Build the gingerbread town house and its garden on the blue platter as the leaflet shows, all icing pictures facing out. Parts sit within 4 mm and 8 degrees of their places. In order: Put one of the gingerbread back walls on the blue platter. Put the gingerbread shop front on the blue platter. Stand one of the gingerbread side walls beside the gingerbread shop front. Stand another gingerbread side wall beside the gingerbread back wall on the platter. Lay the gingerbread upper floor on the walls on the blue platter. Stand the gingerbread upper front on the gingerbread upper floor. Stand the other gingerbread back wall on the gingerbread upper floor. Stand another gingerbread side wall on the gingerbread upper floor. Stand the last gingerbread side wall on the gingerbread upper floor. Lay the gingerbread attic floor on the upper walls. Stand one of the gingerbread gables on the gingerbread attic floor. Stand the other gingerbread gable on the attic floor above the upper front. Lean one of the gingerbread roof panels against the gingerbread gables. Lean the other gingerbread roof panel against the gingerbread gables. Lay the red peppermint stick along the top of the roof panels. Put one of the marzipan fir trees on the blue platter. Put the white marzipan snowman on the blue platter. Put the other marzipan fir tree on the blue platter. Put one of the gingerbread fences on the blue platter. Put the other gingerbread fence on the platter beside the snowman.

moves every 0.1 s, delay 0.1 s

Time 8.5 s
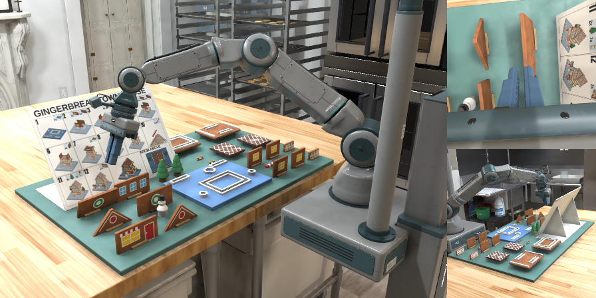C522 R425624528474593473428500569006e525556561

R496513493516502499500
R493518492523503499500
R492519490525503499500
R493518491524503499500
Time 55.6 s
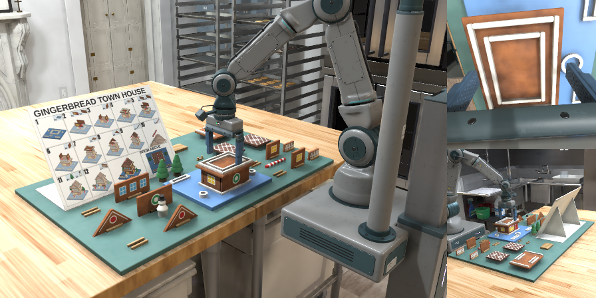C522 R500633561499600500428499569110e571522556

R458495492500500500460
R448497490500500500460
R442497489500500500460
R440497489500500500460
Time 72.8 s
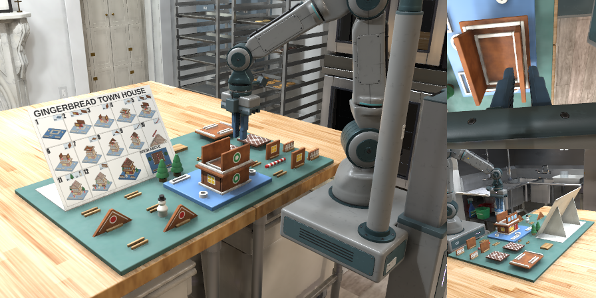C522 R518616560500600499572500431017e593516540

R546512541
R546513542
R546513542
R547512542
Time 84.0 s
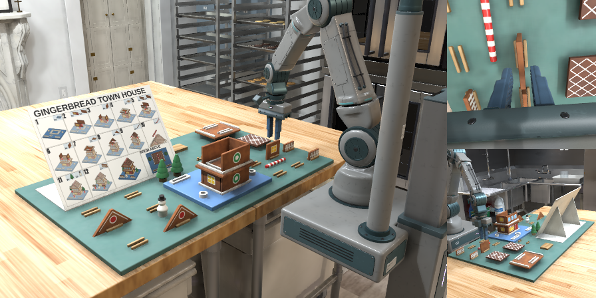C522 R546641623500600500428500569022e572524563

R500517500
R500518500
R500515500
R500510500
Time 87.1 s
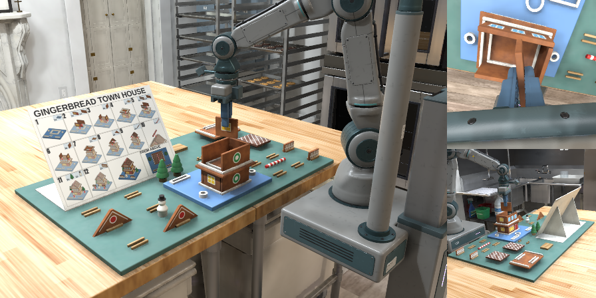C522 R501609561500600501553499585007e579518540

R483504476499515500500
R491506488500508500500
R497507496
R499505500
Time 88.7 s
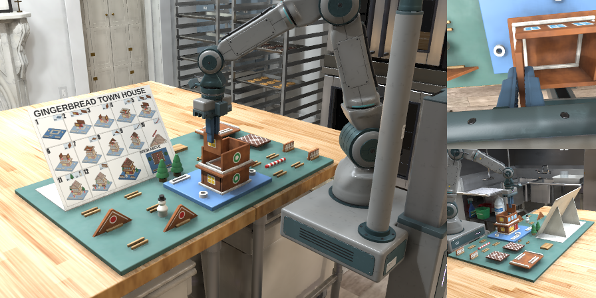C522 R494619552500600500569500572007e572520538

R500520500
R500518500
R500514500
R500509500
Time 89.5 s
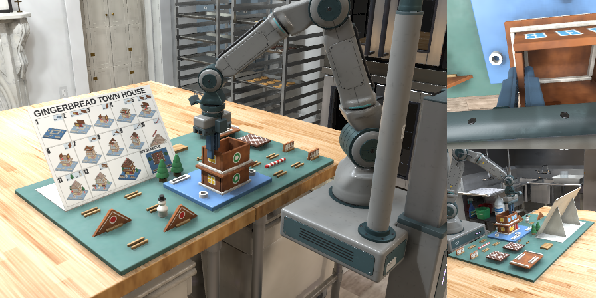C522 R494629551500600500569500572007e566522538

hold
hold
R500500500500500500510
hold
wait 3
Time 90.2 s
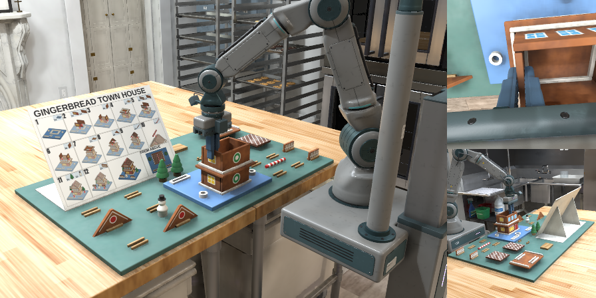C522 R494629551500600500569500572015e567522538

hold
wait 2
R500494501
R500487501
R500476502
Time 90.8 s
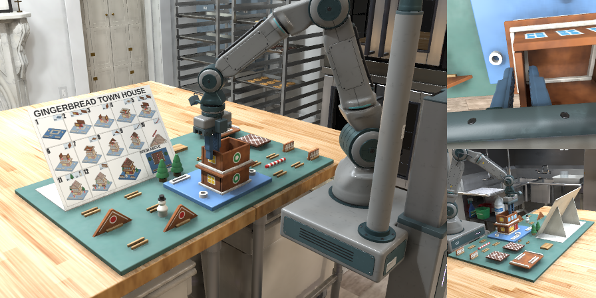C522 R494628552500600500569500572017e568521538

R500469505500498500500
R500472515500494500500
R501481528500490499500
R501494543500486499500
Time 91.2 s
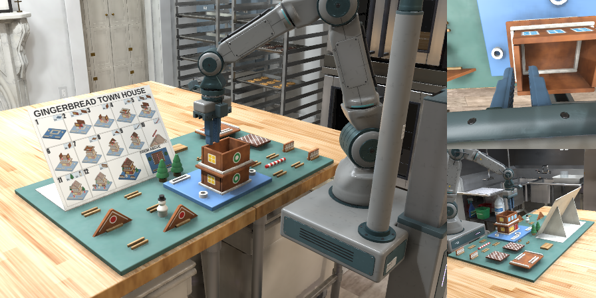C522 R495616556500600500564500576017e572520539

R500504553500481500540
R500509559500479500540
R501510561500479500540
R501511562501478500540
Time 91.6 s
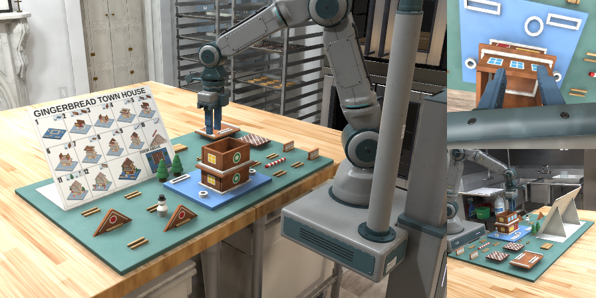C522 R494618579500600499541500591062e566523547

R501510562501478500540
R501510562500478500518
R501510561500478501500
R501510561501478501500
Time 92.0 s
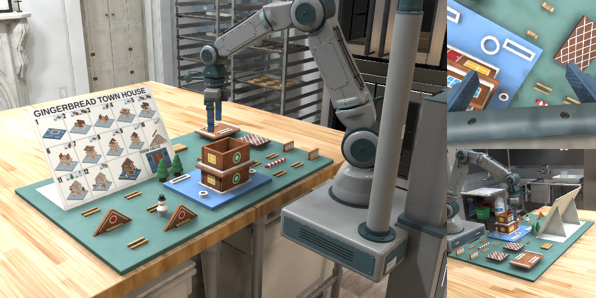C522 R495622606500600499509501600110e557529559

R501510561501478500500
R501511561501478500500
R500511562500478500500
R501510562500479500500
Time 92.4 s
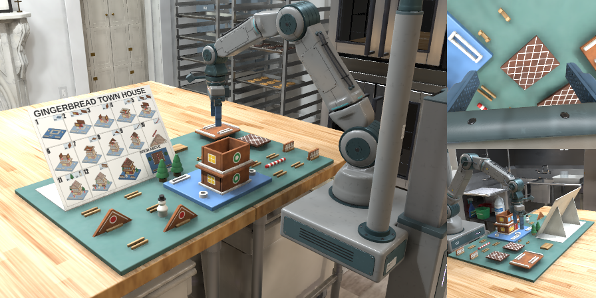C522 R495627632500600500477500597110e551538576

R501510562501479501500e490532540
R501510561501478501500
R500511560501478501500
R500515556500480500500
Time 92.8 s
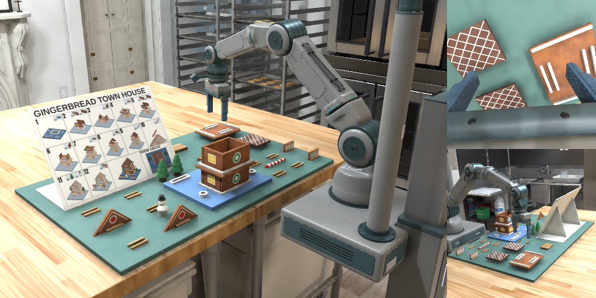C522 R495631659500600500446500584110e548555595

R500519549500483500500
R500523535501488501500
R500525521501493501500
R500519509501497500500
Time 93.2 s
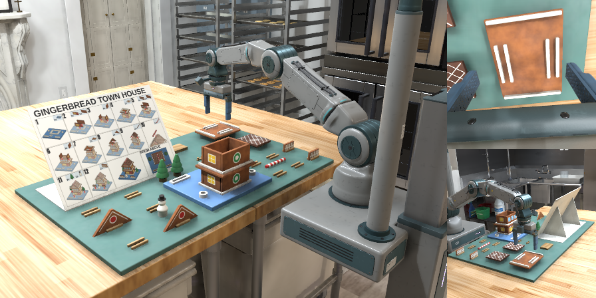C522 R495640677500600499429500571110e547573607

R499512503
R499505500
hold
hold
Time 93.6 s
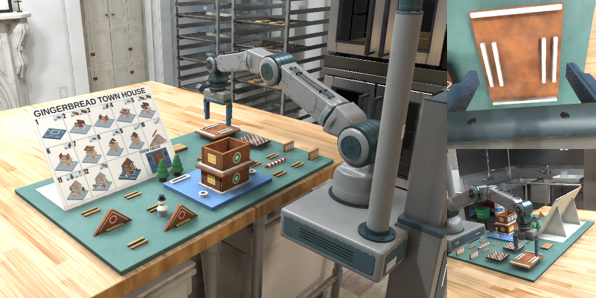C522 R495644679500600500428500569110e546575608

hold
hold
R500506499
R500512499
R500515499
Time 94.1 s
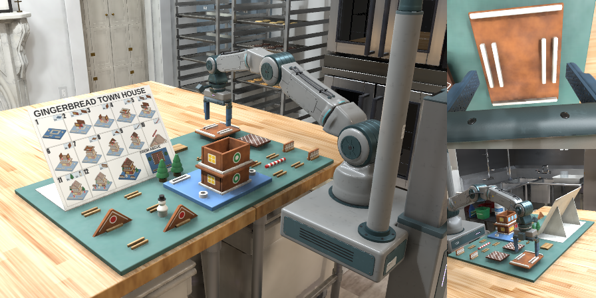C522 R495646678500600500428500570110e546575608

R500514500
R500511500
R500508500
R500504500
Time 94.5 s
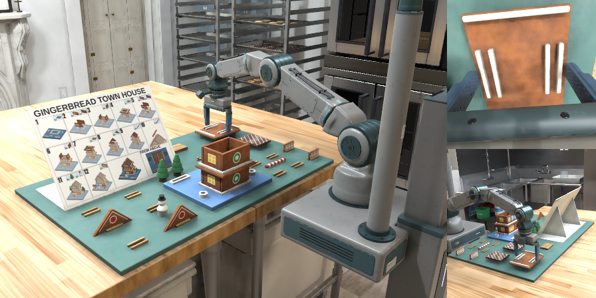C522 R495652678500600500428500570110e546577608

hold
R500500500500500500491
hold
hold
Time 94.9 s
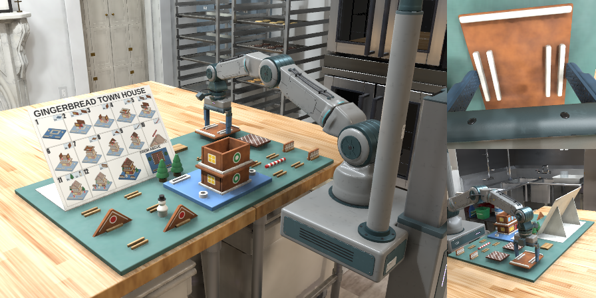C522 R495652678500600500428500570103e546577609

hold
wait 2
R501494499
R501485497
R501469488
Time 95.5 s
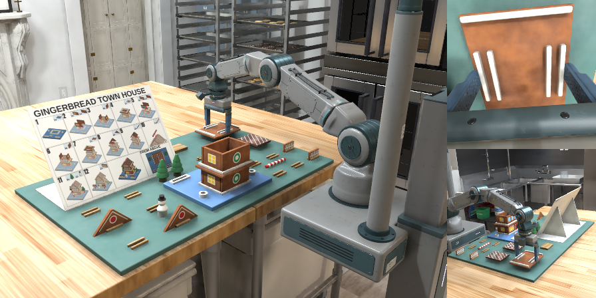C522 R495650678500600500428500570103e546575608

R501458476
R502456461
R504462448
R505471441
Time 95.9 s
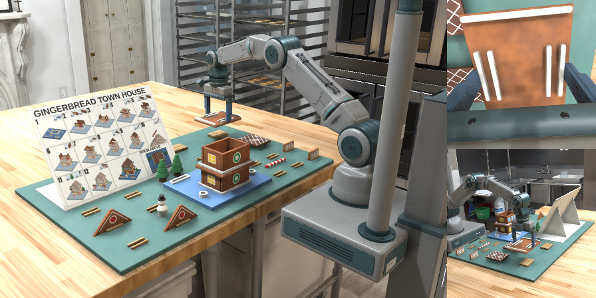C522 R496633662500600500428500570103e550554595

R505479439
R504484438e513461456
R504485437e514465457
R504484437e517469460
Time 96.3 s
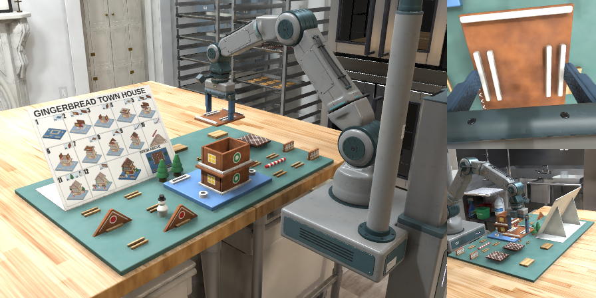C522 R498625636500600500428500570103e556536577

R505484438e520473462
R505485438
R504485438
R504484438499499500500
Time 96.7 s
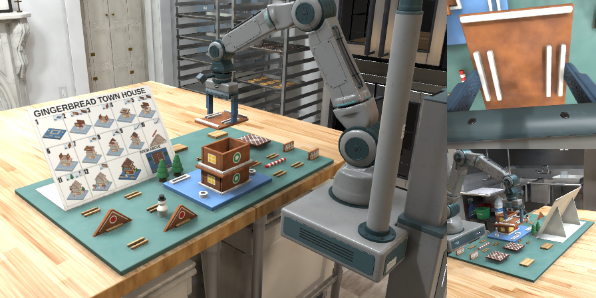C522 R501619609500600500428500570103e565525561

R504484438
R504484437
R503485438
R503489440
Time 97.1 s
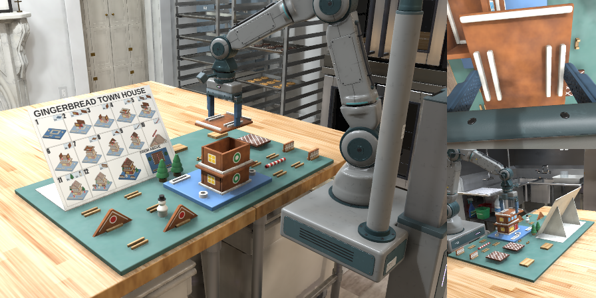C522 R503612582500600500428500569103e576519548

R503495445
R503505457
R502513471
R500514486
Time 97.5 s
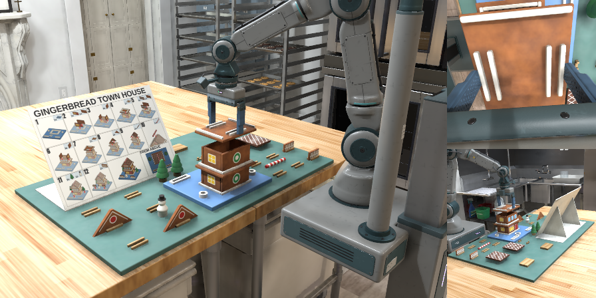C522 R504614563500600500428500569103e581518543

R500510495
R500505499
R500502500
hold
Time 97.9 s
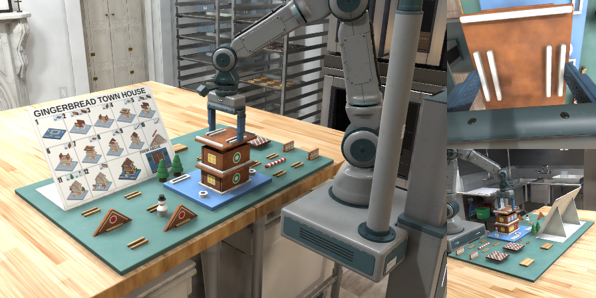C522 R504617562500600500428500569103e580518543

hold
hold
R500502500
R500505499
R500506499
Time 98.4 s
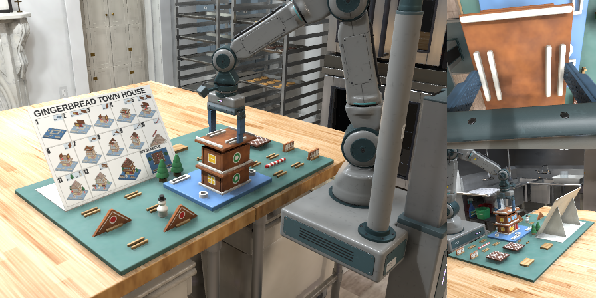C522 R504618562500600500428500569103e579518544

R500505500501501499500
R500505500
R500505500500500500500
R500504500
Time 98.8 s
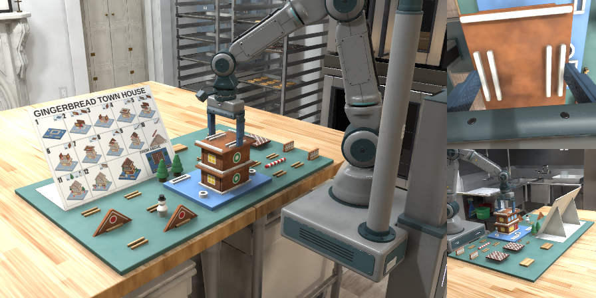C522 R504621562501600500428500569103e578519544

hold
hold
R500501500500500500507
hold
